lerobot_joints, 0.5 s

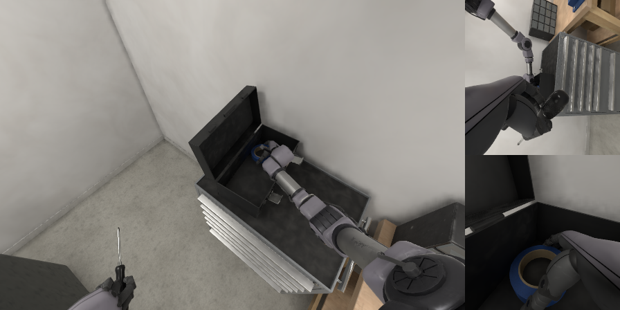R joints 16 24 58 1 -38 77, 565 -549 987, 41 21 -89, 40 -92 -4, 96, tips 16 -15 122, 26 109 121, 5 109 123, -17 115 116, -42 110 98. L joints 1 22 134 72 -91 -89, 414 162 1200, 56 -31 -77, 39 92 -8, 20, tips 15 -30 124, 22 -65 125, 5 -64 125, -12 -43 56, -28 -40 51. Torso joints 700. Base. Head -40 54. Camera 215 -47 1804, 44 -38 -81, -65 -76 0
{"right_j1.pos": 15.8, "right_j2.pos": 24.4, "right_j3.pos": 58.4, "right_j4.pos": 0.7, "right_j5.pos": -38.1, "right_j6.pos": 77.0, "right_grip.pos": 100, "right_thumb_x.pos": 16.4, "right_thumb_y.pos": -15.1, "right_thumb_z.pos": 121.8, "right_index_x.pos": 26.4, "right_index_y.pos": 109.1, "right_index_z.pos": 121.2, "right_middle_x.pos": 5.0, "right_middle_y.pos": 109.2, "right_middle_z.pos": 122.6, "right_ring_x.pos": -17.1, "right_ring_y.pos": 115.3, "right_ring_z.pos": 115.8, "right_little_x.pos": -41.5, "right_little_y.pos": 110.2, "right_little_z.pos": 97.6, "left_j1.pos": 0.7, "left_j2.pos": 21.7, "left_j3.pos": 133.7, "left_j4.pos": 72.0, "left_j5.pos": -91.0, "left_j6.pos": -88.7, "left_grip.pos": 20, "left_thumb_x.pos": 15.4, "left_thumb_y.pos": -29.9, "left_thumb_z.pos": 124.0, "left_index_x.pos": 22.1, "left_index_y.pos": -64.9, "left_index_z.pos": 125.3, "left_middle_x.pos": 5.0, "left_middle_y.pos": -64.1, "left_middle_z.pos": 124.8, "left_ring_x.pos": -11.8, "left_ring_y.pos": -43.0, "left_ring_z.pos": 55.9, "left_little_x.pos": -27.7, "left_little_y.pos": -39.9, "left_little_z.pos": 50.8, "t1.pos": 700.5, "forward.pos": 0.0, "left.pos": 0.0, "turn_left.pos": 0.0, "pan.pos": -40.4, "tilt.pos": 54.4}

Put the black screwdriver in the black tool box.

{"right_j1.pos": 15.9, "right_j2.pos": 24.5, "right_j3.pos": 58.4, "right_j4.pos": 1.1, "right_j5.pos": -38.4, "right_j6.pos": 76.6, "right_grip.pos": 100, "right_thumb_x.pos": 16.5, "right_thumb_y.pos": -15.4, "right_thumb_z.pos": 122.0, "right_index_x.pos": 26.4, "right_index_y.pos": 110.4, "right_index_z.pos": 120.9, "right_middle_x.pos": 5.0, "right_middle_y.pos": 110.6, "right_middle_z.pos": 122.6, "right_ring_x.pos": -17.5, "right_ring_y.pos": 115.0, "right_ring_z.pos": 116.0, "right_little_x.pos": -41.9, "right_little_y.pos": 110.3, "right_little_z.pos": 97.7, "left_j1.pos": 0.7, "left_j2.pos": 21.8, "left_j3.pos": 133.7, "left_j4.pos": 72.0, "left_j5.pos": -91.0, "left_j6.pos": -88.6, "left_grip.pos": 5, "left_thumb_x.pos": 16.6, "left_thumb_y.pos": -45.5, "left_thumb_z.pos": 119.6, "left_index_x.pos": 22.1, "left_index_y.pos": -56.9, "left_index_z.pos": 122.3, "left_middle_x.pos": 5.0, "left_middle_y.pos": -56.9, "left_middle_z.pos": 122.1, "left_ring_x.pos": -11.7, "left_ring_y.pos": -43.1, "left_ring_z.pos": 55.9, "left_little_x.pos": -27.4, "left_little_y.pos": -39.7, "left_little_z.pos": 51.2, "t1.pos": 700.4, "forward.pos": -0.2, "left.pos": 0.1, "turn_left.pos": 0.0, "pan.pos": -40.4, "tilt.pos": 54.4}
